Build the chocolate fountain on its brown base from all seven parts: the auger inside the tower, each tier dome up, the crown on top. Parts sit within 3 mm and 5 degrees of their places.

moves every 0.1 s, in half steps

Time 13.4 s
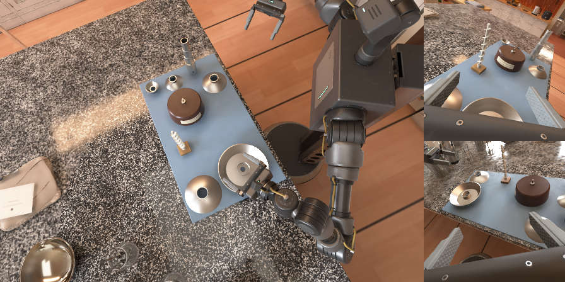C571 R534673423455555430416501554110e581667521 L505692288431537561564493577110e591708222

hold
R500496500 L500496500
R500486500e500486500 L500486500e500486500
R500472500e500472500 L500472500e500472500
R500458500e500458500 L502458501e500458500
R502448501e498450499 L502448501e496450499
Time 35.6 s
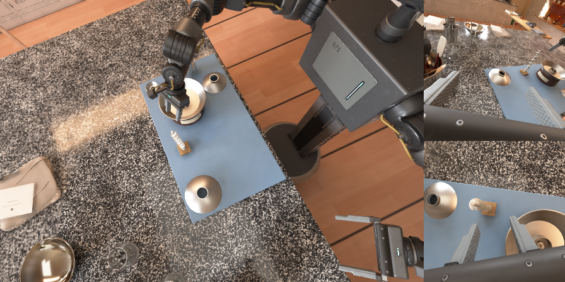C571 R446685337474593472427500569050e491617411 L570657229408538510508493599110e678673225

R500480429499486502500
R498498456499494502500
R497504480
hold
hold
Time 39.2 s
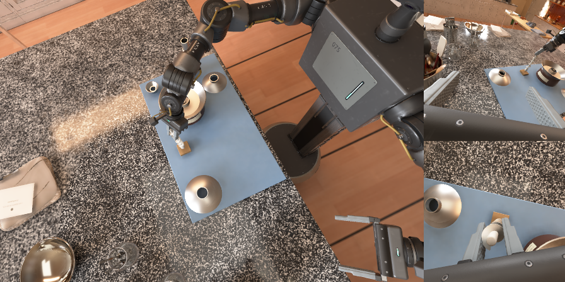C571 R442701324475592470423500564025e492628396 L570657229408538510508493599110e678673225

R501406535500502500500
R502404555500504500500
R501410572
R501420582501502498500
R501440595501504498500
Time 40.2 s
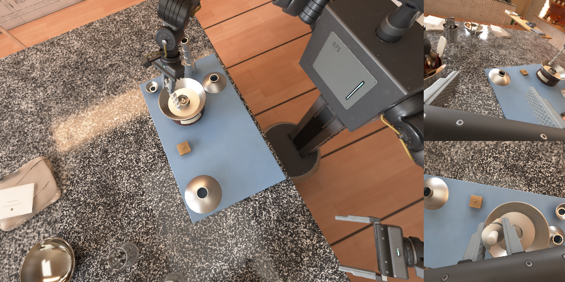C571 R443674364473592471426500568025e493612436 L570657230408537510508493599110e678673225

R501514584501502498500
R502518570500502500500
R501524546
R500530526
R501526509
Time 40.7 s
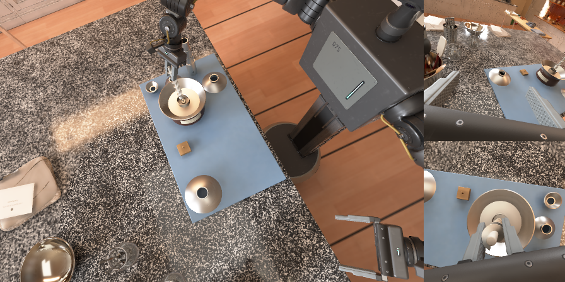C571 R443679379473592472427500569025e495616450 L570657230408537510508493599110e678673225

R499520502
hold
hold
R502498501
hold
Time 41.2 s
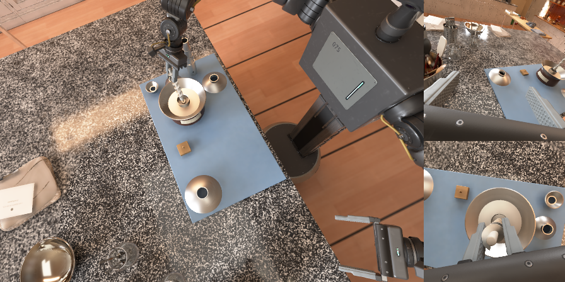C571 R443682380473592472427500569025e494617450 L570657229408537510508493599110e678673225

hold
R500502500
R500506500
R502508501
R502508501
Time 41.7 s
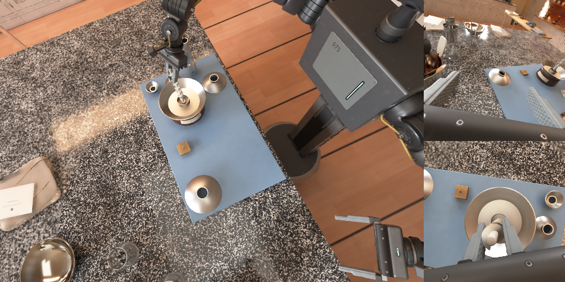C571 R443683380473592472427500569025e494618451 L570657229408538510508493599110e678673225

R502510501
R500512500
R500512500
R500510500
R500510500
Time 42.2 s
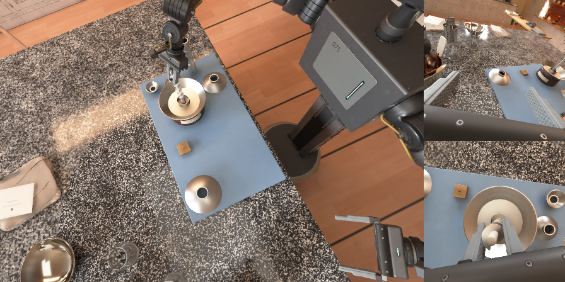C571 R443685380473592472427500569025e494620451 L570657230408538510508493599110e678673225

R500510500
R500510500
R500510500
R500510500
R500510500
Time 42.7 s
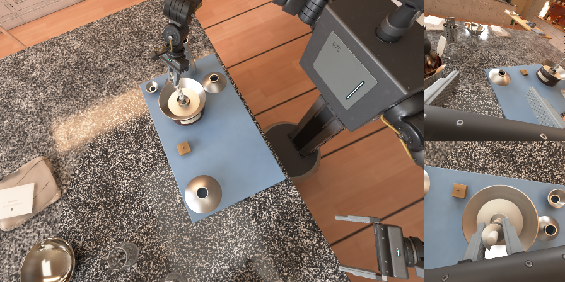C571 R443688380473592472427500569025e493621451 L570657230408537510508493599110e678673225

R500508500
R500500500
hold
hold
hold
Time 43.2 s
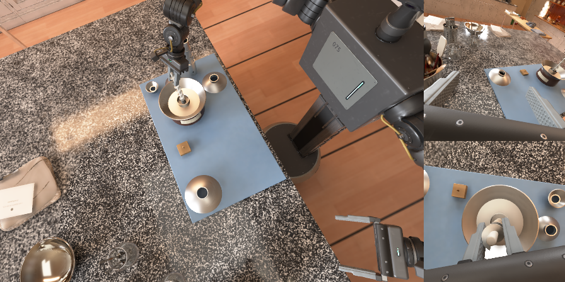C571 R443688380473592472427500569025e493621451 L570657230408537510508493599110e678673225

hold
hold
R500500500500500500520
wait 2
R502500501
hold
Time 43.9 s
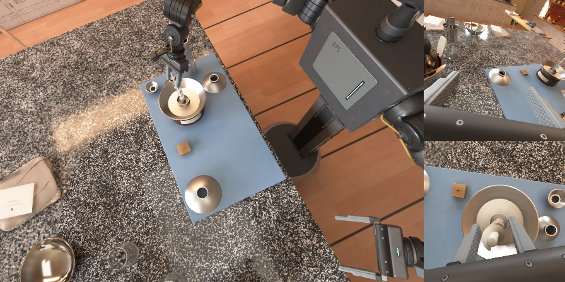C571 R443688380473592472427500569045e493621451 L570657230408538510508493599110e678673225

hold
hold
hold
R503476503
R506450507
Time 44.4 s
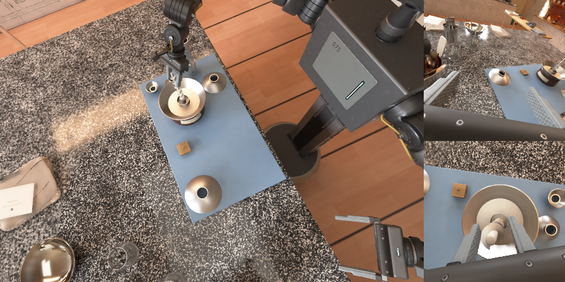C571 R443687380474592472427500569045e494621451 L570657230408538510508493599110e678673225

R508424512e518452509
R511416520499502502504e523442512
R510428534499504502500e528448526
R509452553499506502509e530464542
R508478581497508501500e535486568
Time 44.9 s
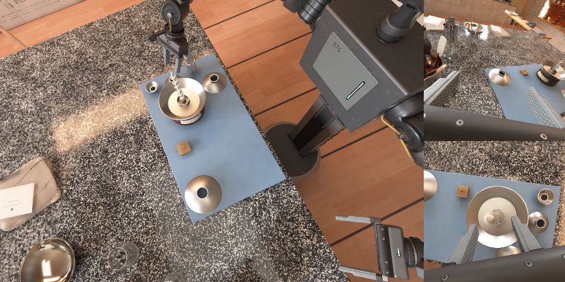C571 R445670387472592472429500570054e500609457 L570657229408537510508493599110e678673225

R511496601497510503504
R513512613497510503500
R513522617497510503500
R513530613497508503500
R514534611499510504500
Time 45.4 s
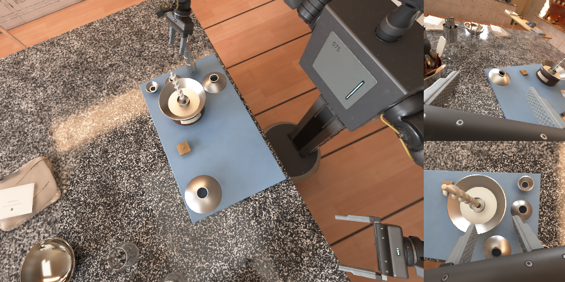C571 R448673413467590471435500576058e510617479 L570657230408537510508493599110e678673225

R514536611499510504500
R514536609499510504503
R513534602497508501500
R510532592497506501500
R505528567499504502500
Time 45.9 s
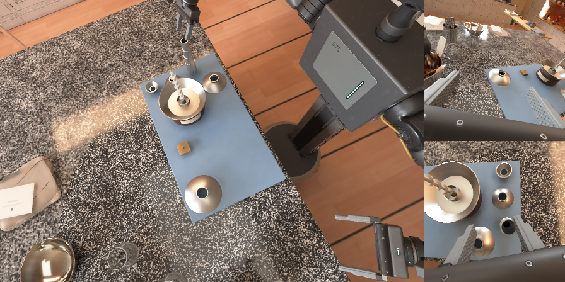C571 R452681440463588472441500580061e523630497 L570657230408537510508493599110e678673225

R503528542
R500516515
hold
R501500498
hold
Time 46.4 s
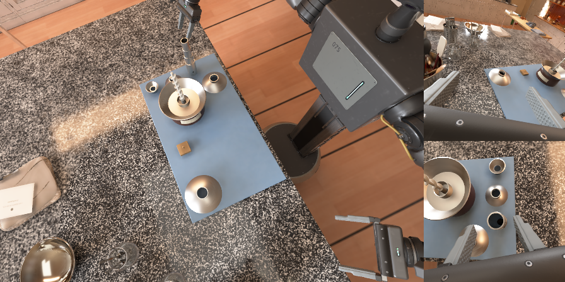C571 R452685445462588472441500581061e526634500 L570657229408538510508493599110e678673225

hold
R494528498
R488556493
R485576490e493504495
R483572489e491504494
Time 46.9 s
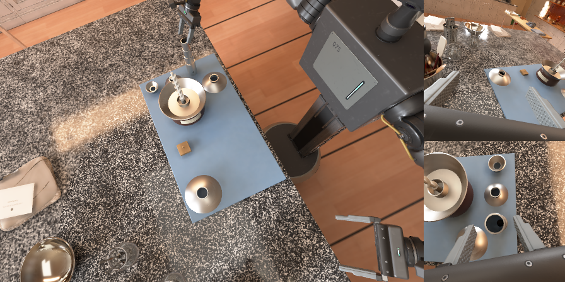C571 R450694444462588473441500581061e525635499 L570657230408537510508493599110e678673225

R489558491
R493542495
R497520497
R498506499
hold
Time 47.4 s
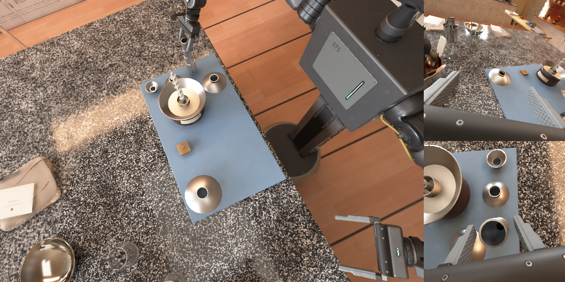C571 R448703442462588473441500581061e524636498 L570657230408538510508493599110e678673225

R500500500500500500464
hold
hold
hold
hold
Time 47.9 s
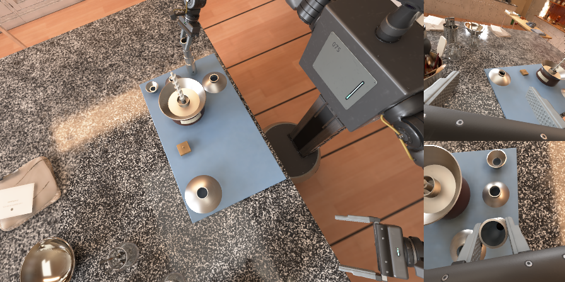C571 R448703442462588473441500581036e524636498 L570657230408537510508493599110e678673225

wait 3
R500480500
R499458497
R486428486500498500500
R474406472499496502500
R463394457499494502500
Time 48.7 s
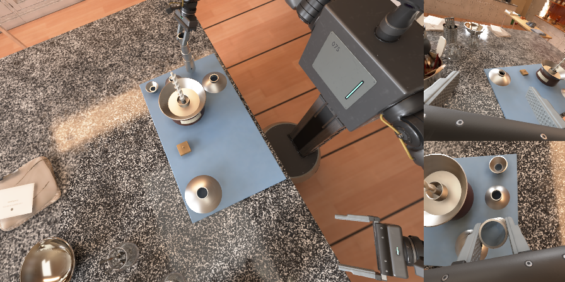C571 R446692441463589472440501580036e521632495 L570657230408538510508493599110e678673225

R456394448499494502500
R457398442499494502500
R459398442501494503500e464432438
R465396443501494503500e469428433
R472394441e473428429
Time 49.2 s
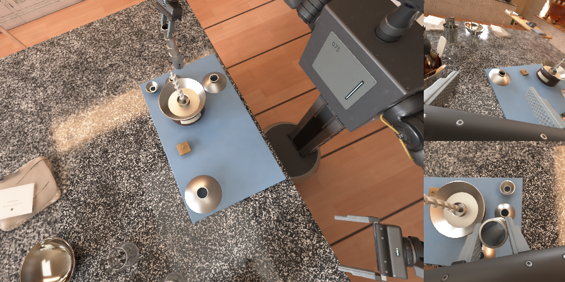C571 R436668427465589470436500577036e511615480 L569657230408538510508493599110e678673225

R477396439499496502500e483424429
R482394437499494502500e489422425
R486394438499494502500e497420421
R492396439501494503500e504422420
R499396439e507428419
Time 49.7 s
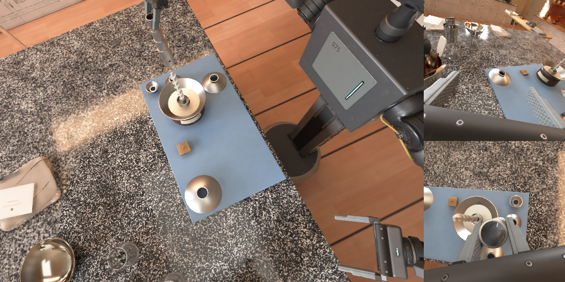C571 R431642412467589468432501574036e508596460 L570657230408538510508493599110e678673225

R506396436501496503500e511432414
R515402431499494502500e519436415
R522408423499494502500e524440415
R531428418501494503500e523454432
R538450416501494503500e523462453
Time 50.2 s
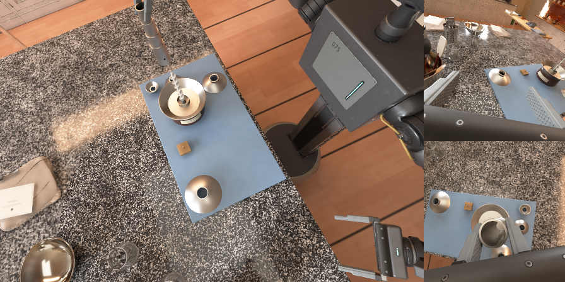C571 R435620394467588467429500571036e512581439 L570657230408538510508493599110e678673225

R541478426e518478481
R538498442500496500500e512492498
R529518464
R518526481
R507526492
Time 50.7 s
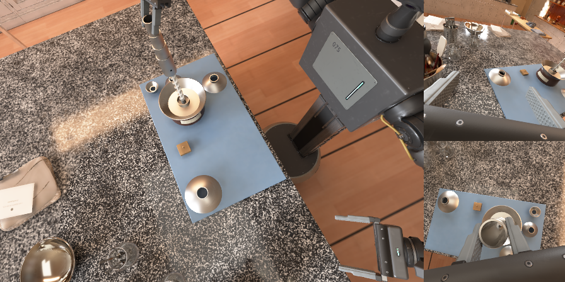C571 R442621380468588466427500569036e514579438 L570657230408538510508493599110e678673225

R503518499
hold
hold
R504494500
hold
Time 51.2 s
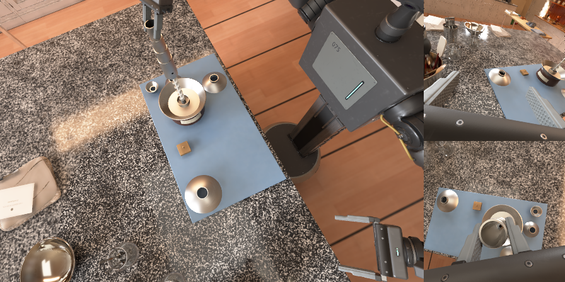C571 R443623380468589466427500569036e513581440 L570657229408538510508493599110e678673225

hold
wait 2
R502500501
R504502501
R503506503
R501504503
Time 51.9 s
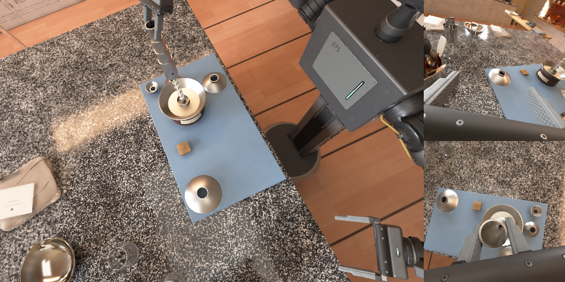C571 R443625380468588466427500569036e512581441 L570657229408538510508493599110e678673225

R502506501
R503504499
R503506499
R502504501
R504502501
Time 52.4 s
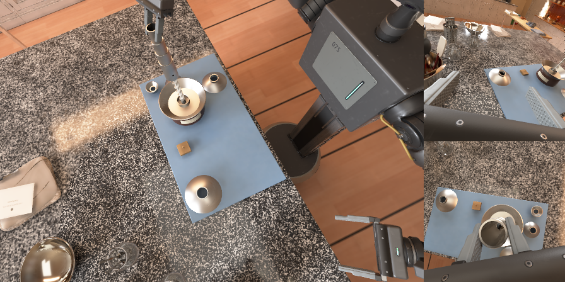C571 R442627380468588466427500568036e512582442 L570657229408538510508493599110e678673225

hold
hold
hold
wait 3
R504496501
hold
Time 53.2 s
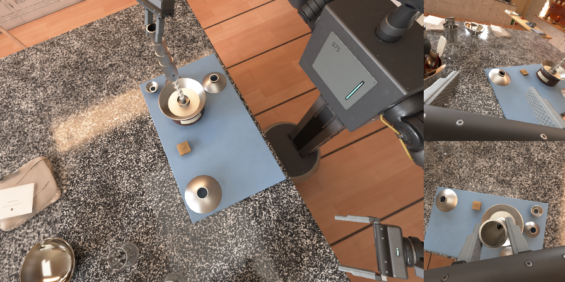C571 R443627380468588466427500569036e512582442 L570657230408538510508493599110e678673225

hold
hold
R503508499
R503524499
R504546501
R504558501
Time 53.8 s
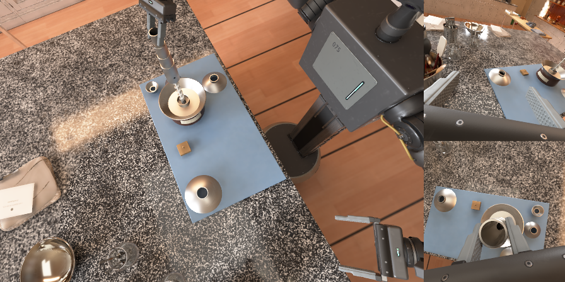C571 R443632380468588466427500569036e510585445 L570657229408538510508493599110e678673225

R504564501
R504568500500500500500
R504568500
R504568500
R504566500e486530514
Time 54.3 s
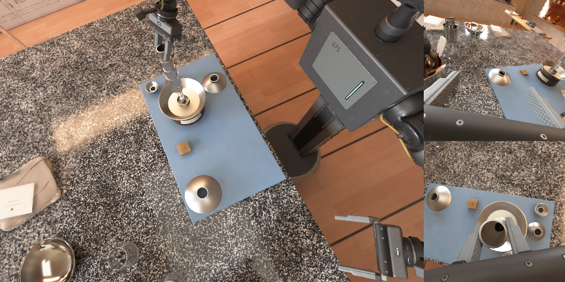C571 R443650380467588466427499569036e505595451 L570657230408538510508493599110e678673225

R504568501e487528512
R504564501e487528510
R502558501e485530509
R502550501e489526506
R504544501e491520505
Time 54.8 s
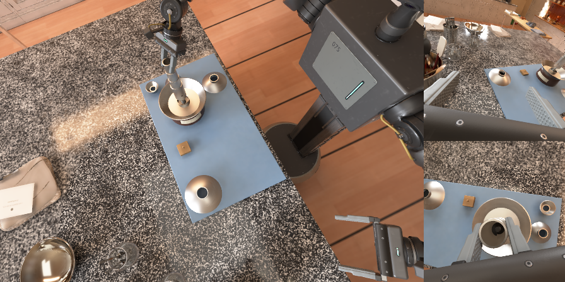C571 R443666380467588466427499569036e502602454 L570657230408538510508493599110e678673225

R504534501
R504524501
R502514501
R502510501
hold
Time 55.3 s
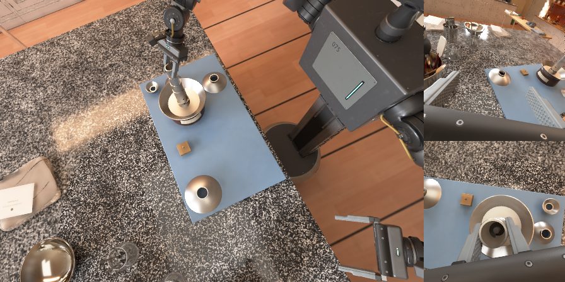C571 R443673380467588466427500569036e500605454 L570657230408538510508493599110e678673225

hold
hold
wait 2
R501496503
R499498504
R499502504
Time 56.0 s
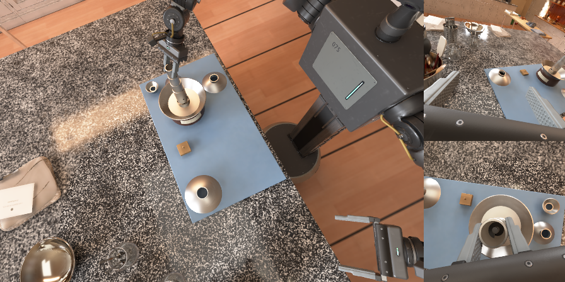C571 R443674380468588466427500569036e500606454 L570657230408538510508493599110e678673225

R502506501
R502512501
R502518501
R502528501
R501538503
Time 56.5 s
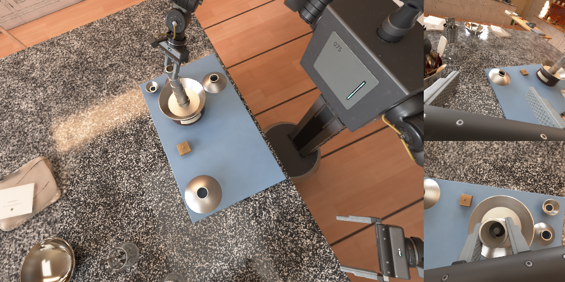C571 R443675379465587466427498569036e500607455 L571657229408537510508493599110e678673225

R498542506
R495542507500500496521
R494538509
R497530507
R497528507502500494500
